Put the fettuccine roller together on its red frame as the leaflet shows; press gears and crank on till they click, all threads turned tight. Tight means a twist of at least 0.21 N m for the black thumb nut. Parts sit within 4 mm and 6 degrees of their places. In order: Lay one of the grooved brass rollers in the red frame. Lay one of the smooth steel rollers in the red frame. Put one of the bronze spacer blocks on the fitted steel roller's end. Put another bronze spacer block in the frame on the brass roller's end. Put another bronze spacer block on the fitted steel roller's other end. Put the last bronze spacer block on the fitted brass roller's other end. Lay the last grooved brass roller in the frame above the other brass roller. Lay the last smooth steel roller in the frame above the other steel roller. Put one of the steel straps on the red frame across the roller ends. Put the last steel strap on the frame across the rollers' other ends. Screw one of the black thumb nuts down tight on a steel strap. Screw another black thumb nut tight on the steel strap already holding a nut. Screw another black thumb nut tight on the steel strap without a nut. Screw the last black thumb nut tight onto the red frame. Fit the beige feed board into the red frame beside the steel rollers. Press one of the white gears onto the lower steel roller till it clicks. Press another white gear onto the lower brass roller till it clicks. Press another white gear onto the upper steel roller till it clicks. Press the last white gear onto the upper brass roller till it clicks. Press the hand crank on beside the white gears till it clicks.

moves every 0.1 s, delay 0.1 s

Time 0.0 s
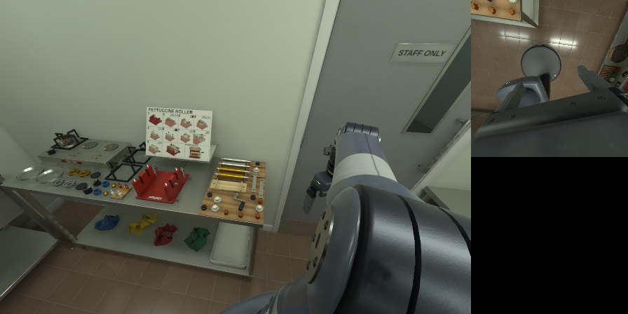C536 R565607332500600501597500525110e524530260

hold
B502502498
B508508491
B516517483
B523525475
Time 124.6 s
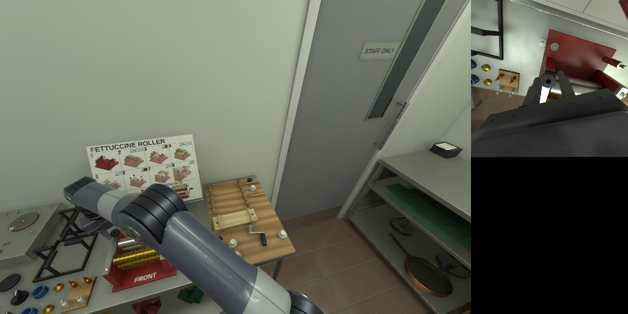C536 R385654336499600500551500586035e459572300

R501499499500441500500
R501499500500441500500
R501499500500440500500
R501499500500440500500
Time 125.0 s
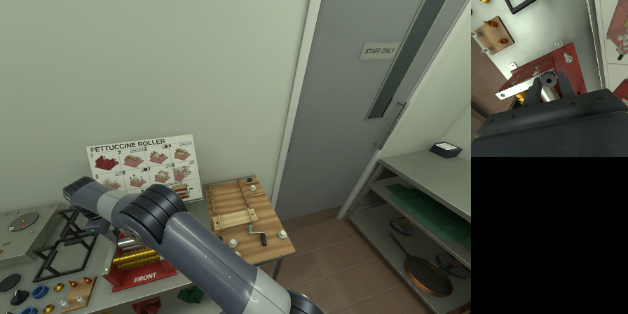C536 R385654336499600500465499594035e459572300

R502499500500440500500
R502499499500440500500
R501499499500440500500
R501499499500440500500
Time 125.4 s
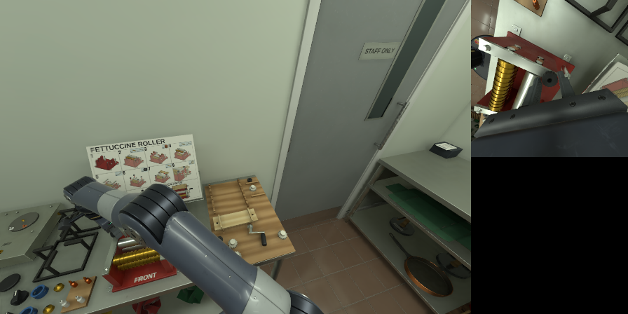C536 R385654336499600500405499531035e459572301

R501499500500440500500
R501499500500441500500
R501499500500443500500
R501499499500453500500
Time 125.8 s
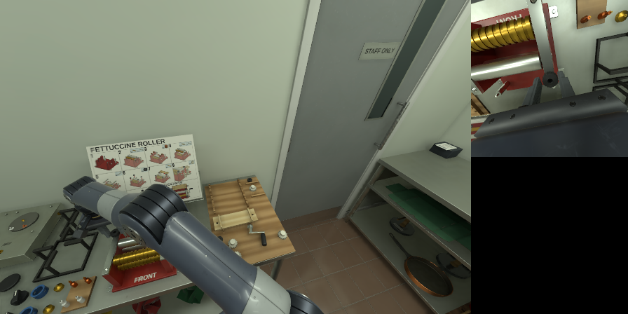C536 R385654336499600500416499446035e459572301

R501499499500468500481
R501499499500494500500
R501499500500520500500
R502499501500541501500
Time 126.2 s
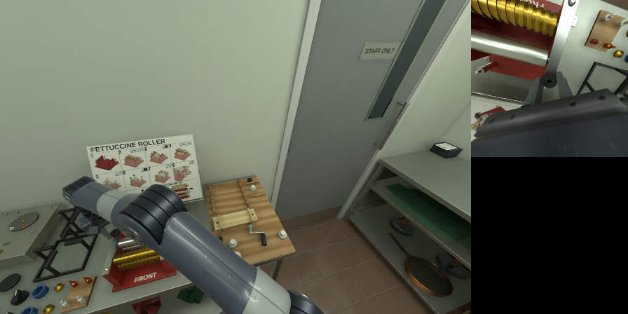C536 R385654336499600500424499435028e459573301

R502499500501554500500
R502499500500559500500
R502499500500561500500
R502499501500560500500
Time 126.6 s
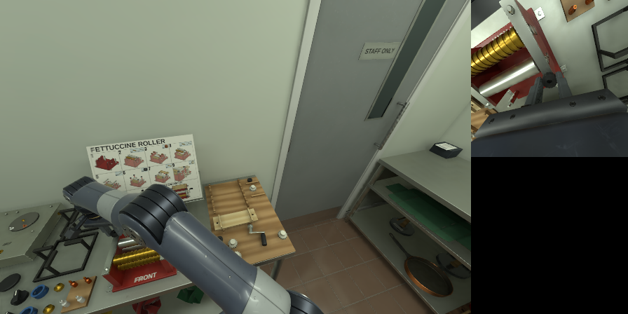C536 R385654335499600500401499514028e459572300

R503499501500560500500
R503499501500561500500
R503499501500560500500
R503499500500560500500
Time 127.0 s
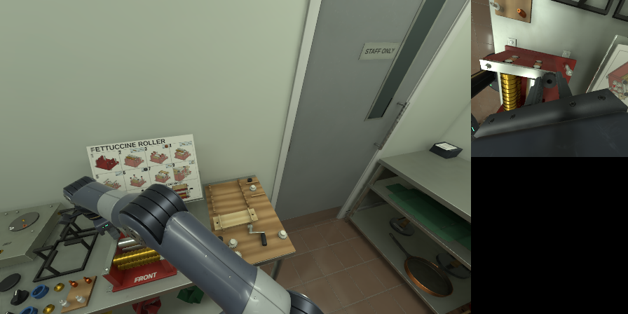C536 R385654336499600500449500586028e460572301

R503499500500560499500
R503499500500560499500
R503499500500560500500
R503499500500560500500
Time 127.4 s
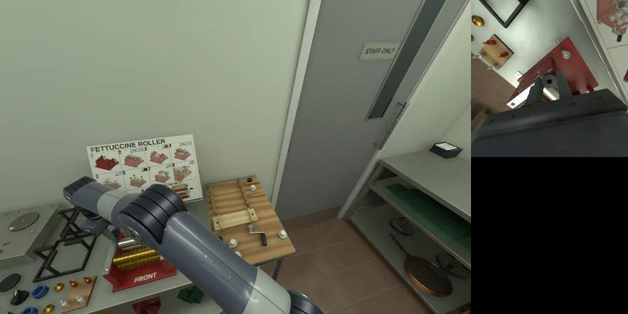C536 R385654336498600500535501594028e460572300

R503499500500560499500
R503499500500560499500
R503499500500561500500
R503499500500561500500
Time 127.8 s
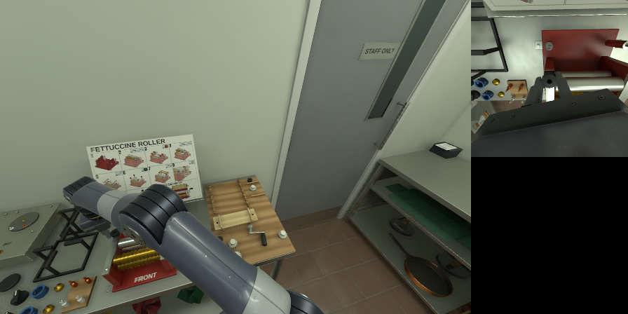C536 R385654336499600500595501530028e460572300

R503499500500560500500
R503499500500560500500
R503499500500560500500
R502499500500561500500
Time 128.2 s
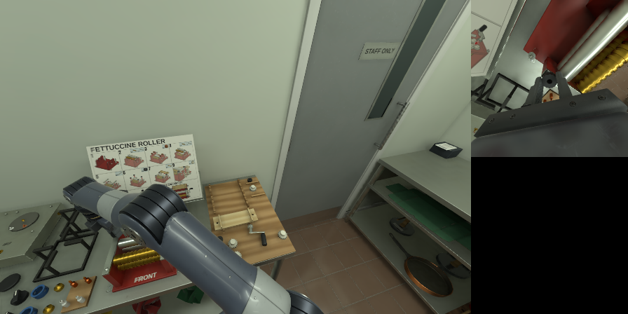C536 R385654336499600500583501444028e460572300

R502499500500560500500
R502499500500560500500
R502499500500558500500
R502499500500548500500
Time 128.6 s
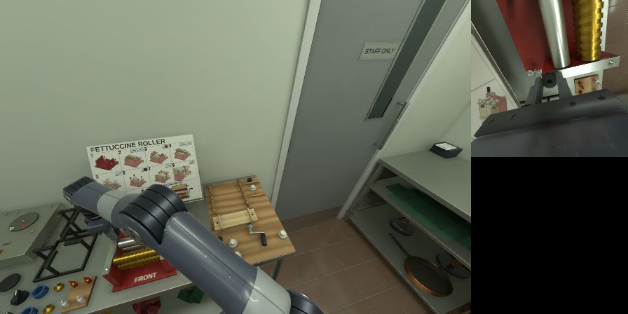C536 R385654336499600500509500400028e459572301

R502499500500534500500
R502499500500519500500
hold
hold
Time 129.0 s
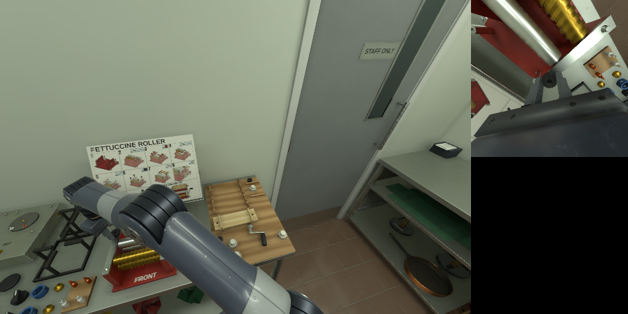C536 R385654336499600500477500403028e459572301

R502499500500488500510
R502499500500473500507
R502499500500458500500
R501499500500446500500
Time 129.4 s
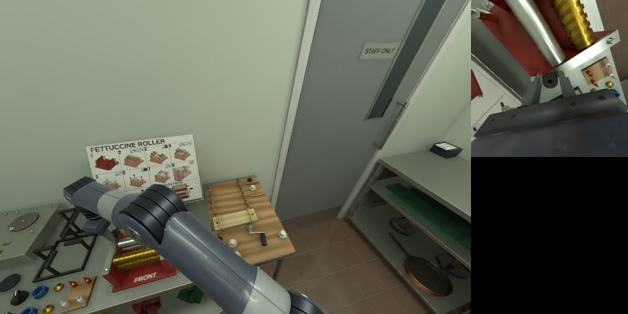C536 R385654336499600500514500401035e459572301

R501499500500441500500
R501499499500440500500
R501499499500440500500
R501499499500439500500
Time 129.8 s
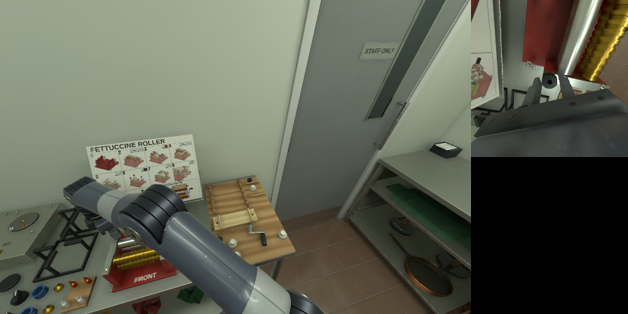C536 R385654336499600500585501448035e459572300

R501499500500440500500
R501499500500440500500
R502499499500440500500
R502499499500440500500
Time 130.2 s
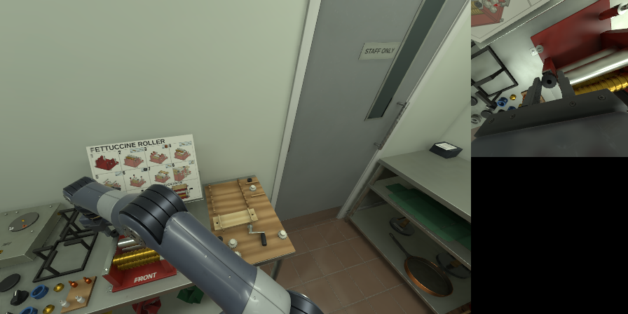C536 R385654336499600500594501534035e459572300

R501499499500440500500
R501499500500440500500
R501499500500441500500
R501499500500440500500
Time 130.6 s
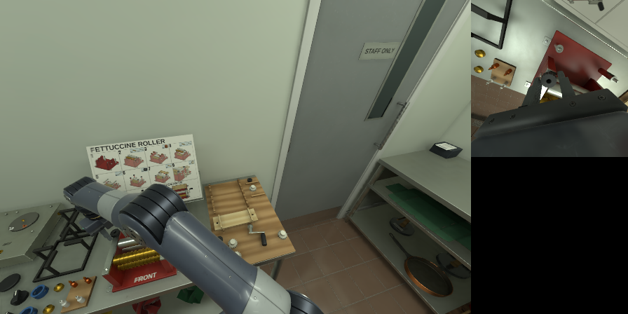C536 R385654336499600500531500595035e459572300

R501499499500440499500
R502499499500440499500
R501499499500441500500
R501499500500440501500
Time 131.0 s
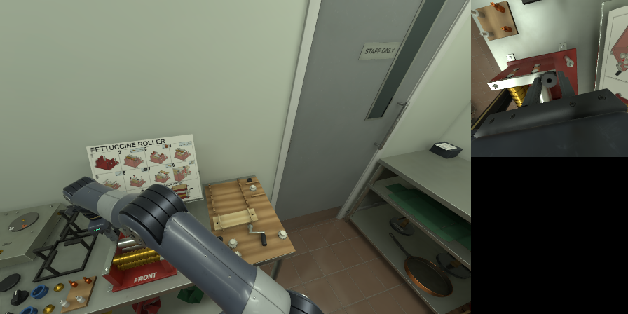C536 R385654336499600500445500584035e459572301

R501499500500440500500
R502499500500441500500
R501499499500440500500
R501499499500440500500
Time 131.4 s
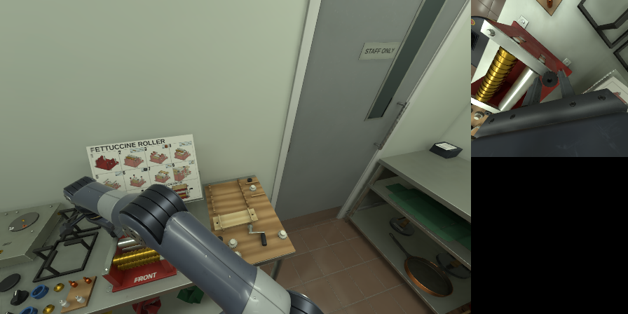C536 R385654336499600500400499509035e459572301

R501499499500440500500
R501499500500443500500
R501499500500452500500
R501499499500468500481
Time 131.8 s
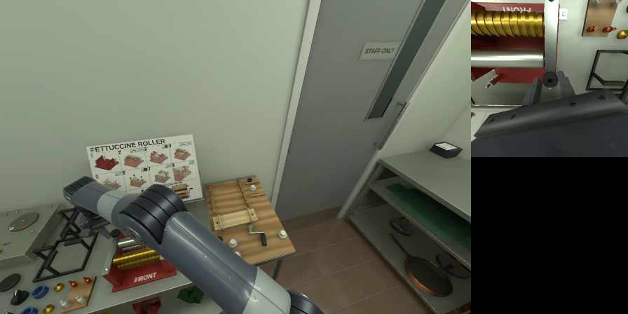C536 R385654336500600500426500433035e459573301

R501499499500494501500
R502499500500520501500
R502499500500541500500
R502499500500554500500
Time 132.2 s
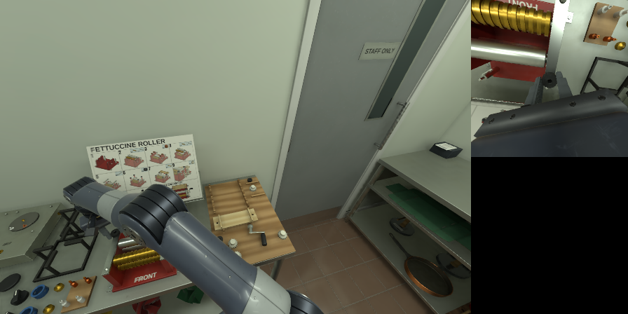C536 R385654336499600500414499450029e459572301

R502499500500559500500
R502499500500561500500
R502499500500561500500
R503499500500560500500
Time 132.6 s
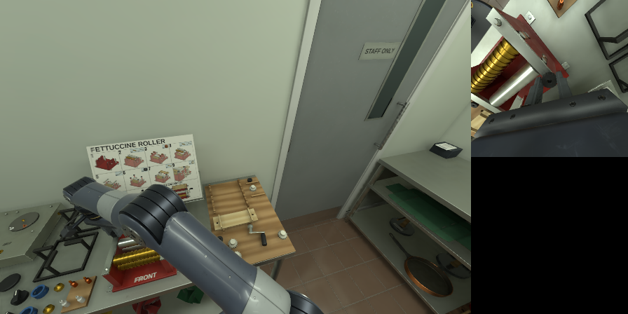C536 R385654336499600500406499535029e459572300

R503499500500560500500
R503499500500560500500
R503499500500561500500
R503499500500561500500
